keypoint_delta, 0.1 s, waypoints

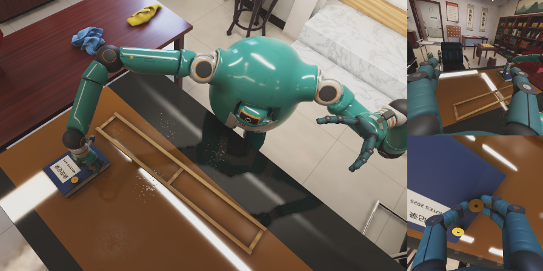R -362 1085 464, -1 100 0, 98 1 -20, 19, tips 0 -19 145, 12 18 146, -12 17 147. L 421 623 363, -89 7 -45, -46 -6 89, 126, tips 0 75 145, 12 -74 147, -12 -74 147. Base. Camera 1904, 8 86 51, 100 -9 0

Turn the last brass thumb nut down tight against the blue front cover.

R500500502527500515473500487t500510496i500492497m500491498 L500499500500501502499501501 B500500500
